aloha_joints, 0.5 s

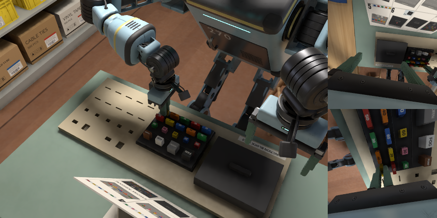R joints 131 21 -100 108 94 -81 -10, 449 -43 54, 0 0 -100, 99 11 0, 8. L joints 154 47 -97 80 108 -108 35, 553 332 286, 0 0 -100, 0 -100 0, 110. Torso joints 298. Camera 941 368 819, -49 -42 -76, -61 79 -3
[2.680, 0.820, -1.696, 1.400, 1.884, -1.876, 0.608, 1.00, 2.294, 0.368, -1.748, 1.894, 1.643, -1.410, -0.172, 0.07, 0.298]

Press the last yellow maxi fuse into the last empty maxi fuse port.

[2.627, 0.855, -1.666, 1.533, 1.871, -1.833, 0.446, 0.47, 2.309, 0.366, -1.759, 1.893, 1.662, -1.402, -0.175, 0.18, 0.297]
